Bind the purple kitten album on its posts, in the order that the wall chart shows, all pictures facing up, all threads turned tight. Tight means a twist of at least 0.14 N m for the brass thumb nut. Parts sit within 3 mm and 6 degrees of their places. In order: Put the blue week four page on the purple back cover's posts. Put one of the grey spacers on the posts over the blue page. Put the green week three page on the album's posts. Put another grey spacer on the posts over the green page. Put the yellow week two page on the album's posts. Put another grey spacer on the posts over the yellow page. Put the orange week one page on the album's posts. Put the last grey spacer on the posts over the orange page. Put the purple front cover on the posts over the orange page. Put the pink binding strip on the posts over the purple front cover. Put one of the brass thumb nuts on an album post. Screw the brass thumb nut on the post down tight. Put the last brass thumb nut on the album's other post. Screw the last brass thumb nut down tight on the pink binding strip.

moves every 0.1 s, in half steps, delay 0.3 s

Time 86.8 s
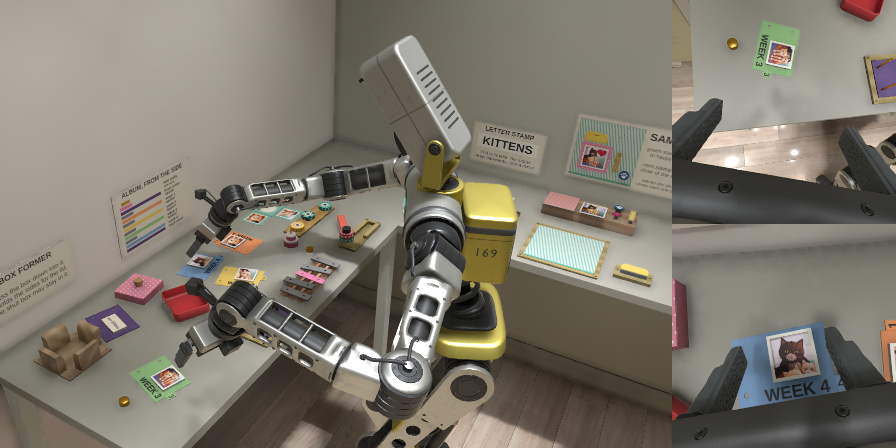C530 R407737621445581518531500595074e503694638 L442701476461582542574500568110e528673426

hold
R500508500500500500493
R501520498
R501538498499502497500
R500550500
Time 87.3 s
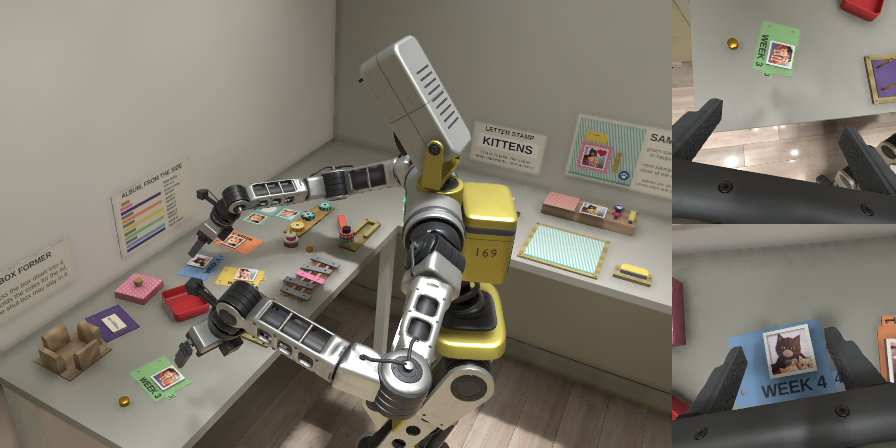C530 R408737621445582518531500595073e504694640 L442701476461582542574500568110e528673426

R500544500500500500500
R500528500
R500510500
hold
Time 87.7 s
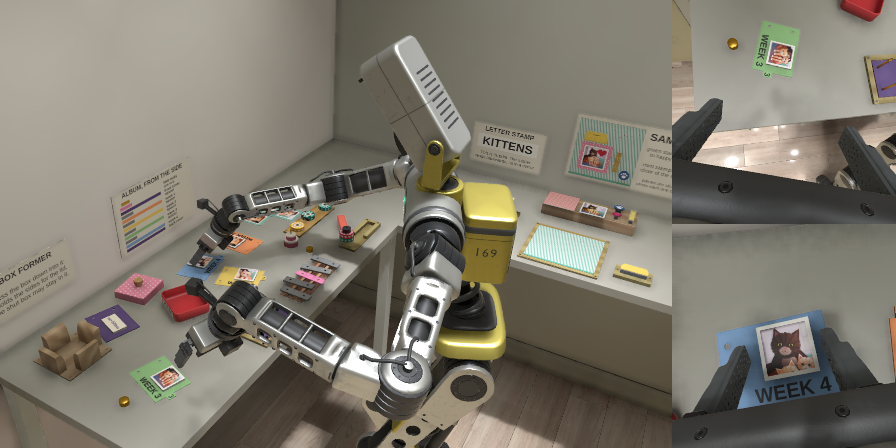C530 R408746621447582518532500595067e504697638 L442701476461582542574500568110e528673426

R500500500
hold
R500500500500500500485
hold
hold
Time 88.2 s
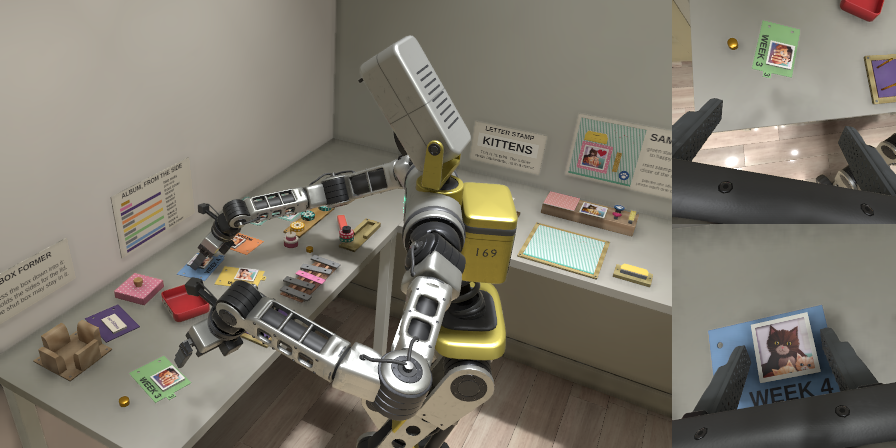C530 R408748621446582518532500595067e505698637 L442701476461582542574500568110e528673426

hold
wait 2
R500488500
R500470500
R501440498
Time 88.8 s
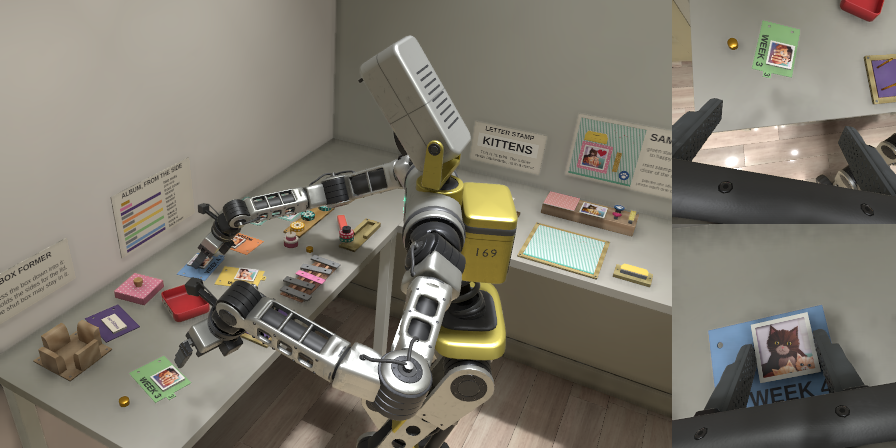C530 R408748621446582518532500595054e505698637 L442701476461582542574500568110e528673426

R506414494
R525414481500502500500
R549430463500504500500
R568458449500506500500
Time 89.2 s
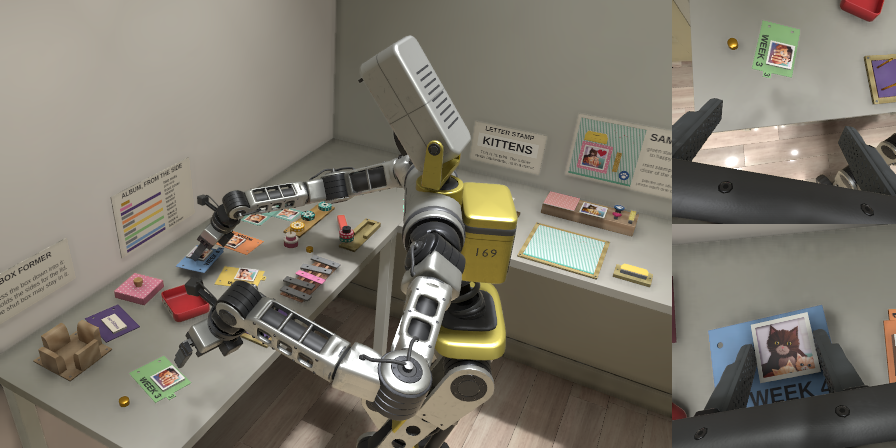C530 R409739620446582518532500595054e504696639 L442701476461582542574500568110e528673426

R582482440500508500500
R588494434501508498500
R586494433501508498500e499494504
R588496431498508499500e488470507
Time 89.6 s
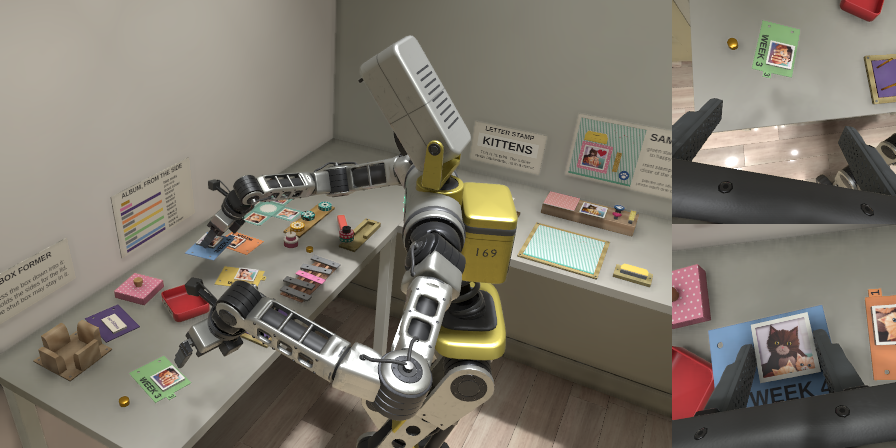C530 R420726612446582520535500594054e506693643 L442701476461582542574500568110e528673426

R588496434498508499500e483464503
R590498435501508498500e477464492
R589496432501508498500e469458479
R589496432499508497500e465458466
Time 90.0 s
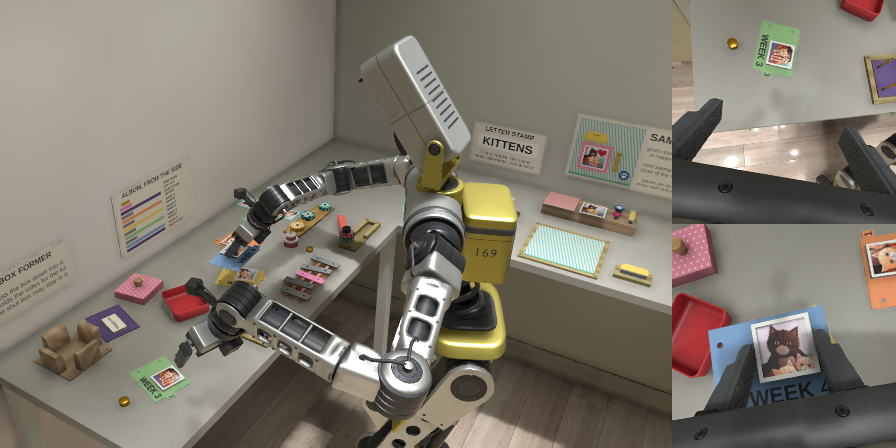C530 R439724597447582523541500591054e506692644 L442701476461582542574500568110e528673426

R589496432499508497500e462458453
R585496435498506499500e463458444
R579496440500506500500e465456438
R558498457501506498500e474468449
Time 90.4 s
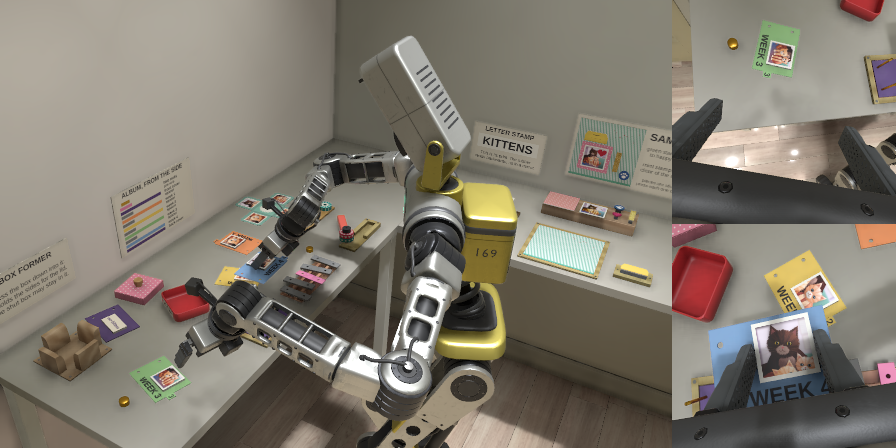C530 R459723583449582526546500589054e500684640 L442701476461582542574500568110e528673426

R531498475e486482467
R512500489e495492487
hold
hold
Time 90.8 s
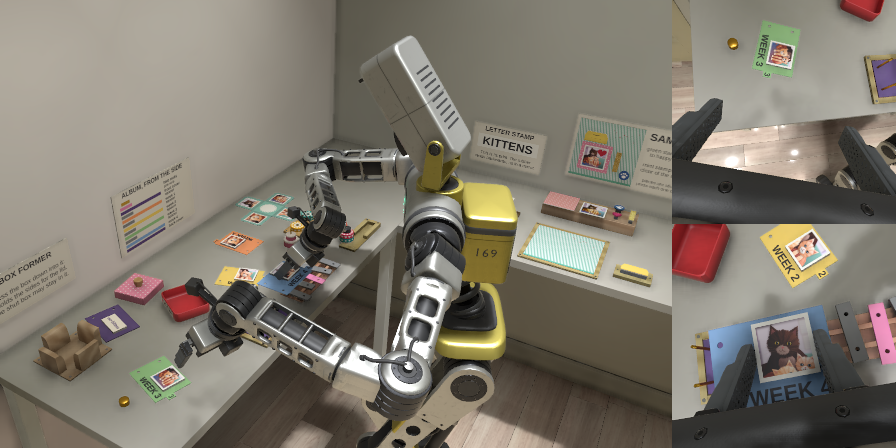C530 R473722572450582529549500587054e493675629 L442701476461582542574500568110e528673426

R500500500
hold
R496506495
R488512489e495490489
R477520480e492482480
R469526471e490478472
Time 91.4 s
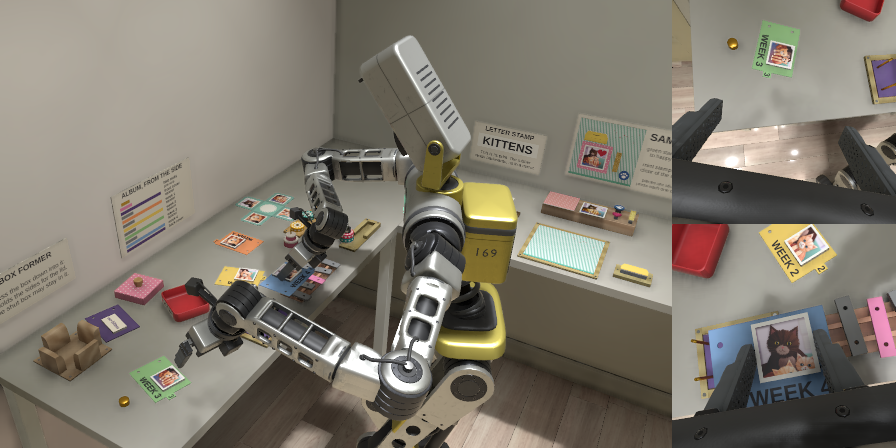C530 R474722571450582529549500587054e492674627 L442701476461582542574500568110e528673426

R465530469e491482467
R464532471499502502500e493496464
R464530471
R469528471
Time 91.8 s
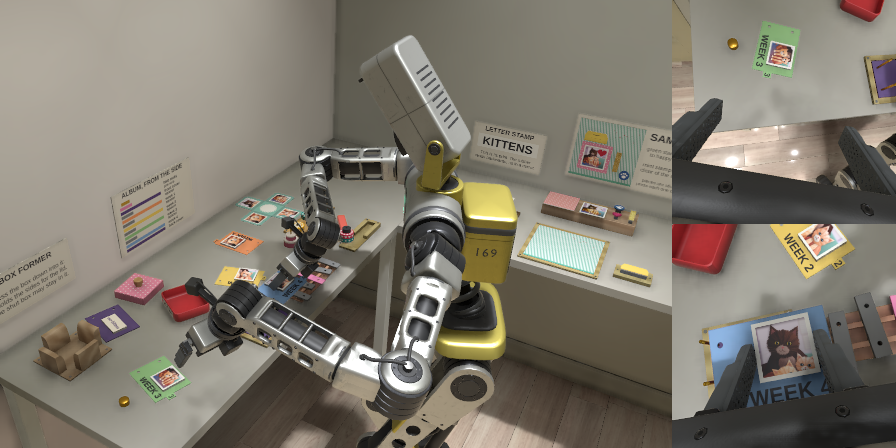C530 R468727566451582529549499587054e491672622 L442701476461582542574500568110e528673426

R479520481
R490512490
R496510495
R498512499498500499500
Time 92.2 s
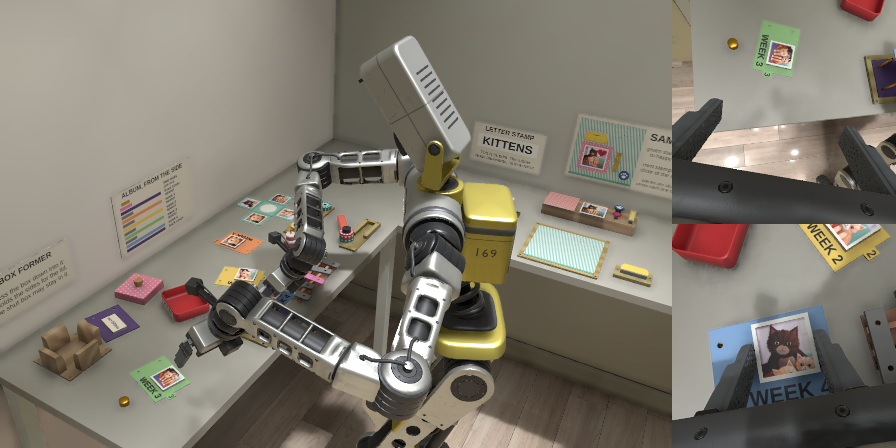C530 R461733560450582529550500586054e490672615 L442701476461582542574500568110e528673426

R500512500
R500510500
R500506500
hold
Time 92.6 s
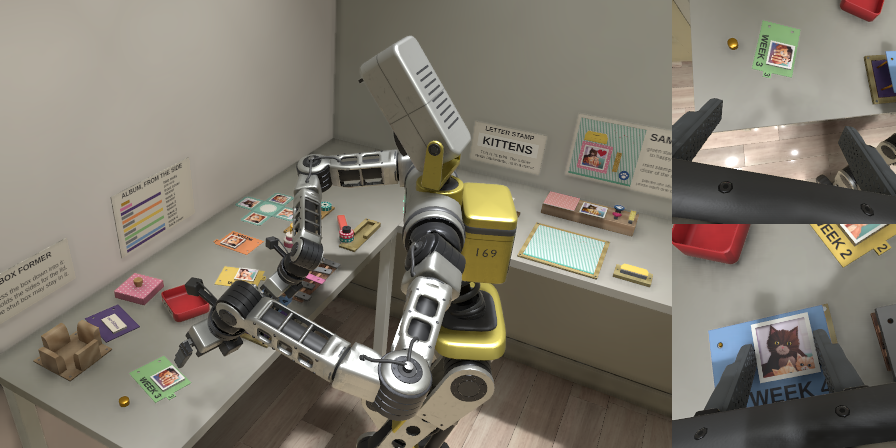C530 R460736559451582528550500586054e490674614 L442701476461582542574500568110e528673426

hold
R500508500
R500518500
R500532500
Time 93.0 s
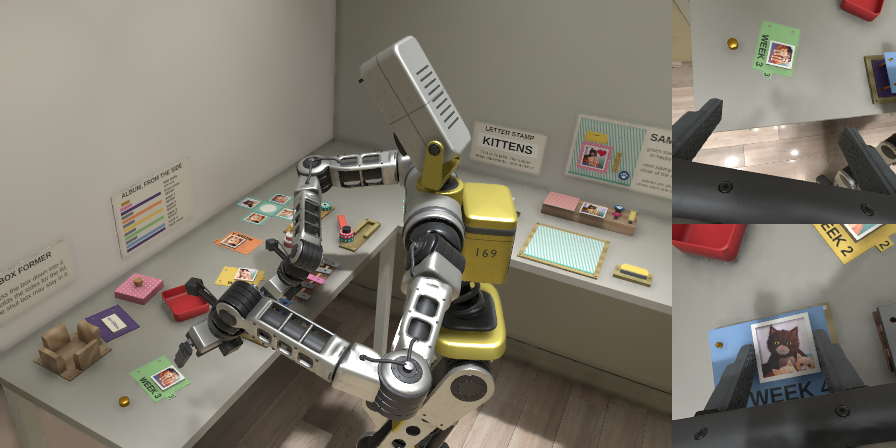C530 R460737559451582528550500586054e490675614 L442701476461582542574500568110e528673426

R500540500
R500534500
R500522500500500500512
R500512500
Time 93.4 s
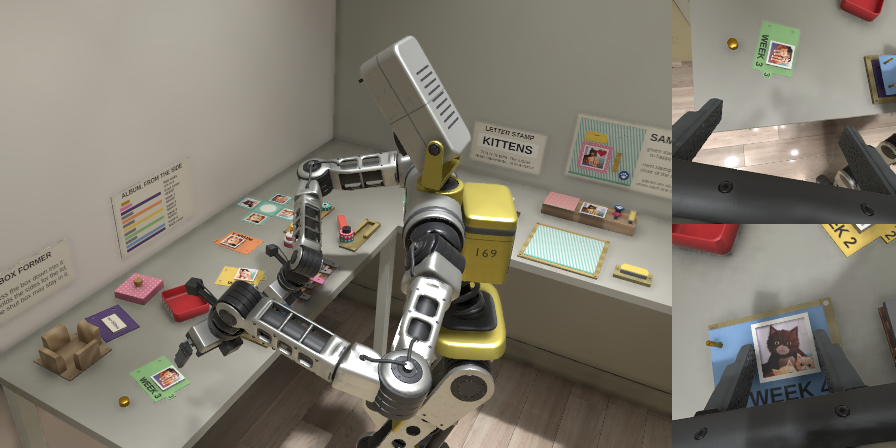C530 R460742559451582529550500586054e490677613 L442701476461582542574500568110e528673426

hold
hold
hold
hold
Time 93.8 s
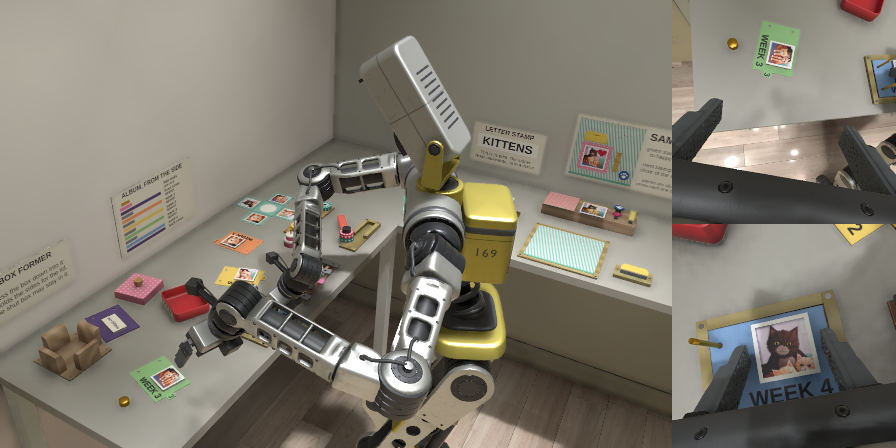C530 R460746559451582529550500586066e491680613 L442701476461582542574500568110e528673426

R501490498
R501474498
R499444502
R501424506
R515428520
R529446539500500500477
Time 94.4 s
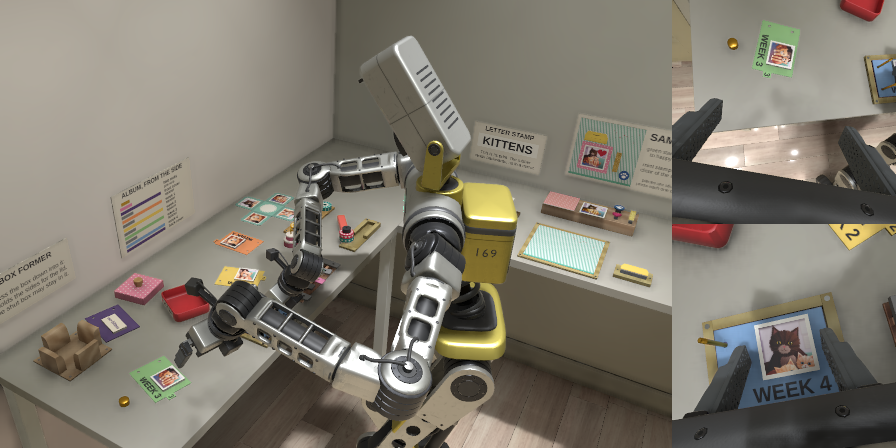C530 R460742559451582529550500586066e491679613 L442701476461582542574500568110e528673426

R543470561e508472556
R554494577502502501500e511462566
R559516581e516476566
R555530576
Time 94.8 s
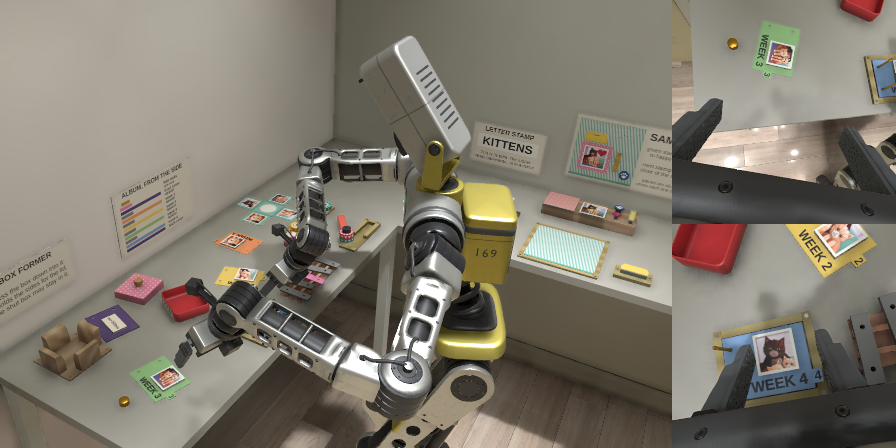C530 R465728565450582528550501587044e490671619 L442701476461582542574500568110e528673426

R539526553
R521514529
R509506511
hold
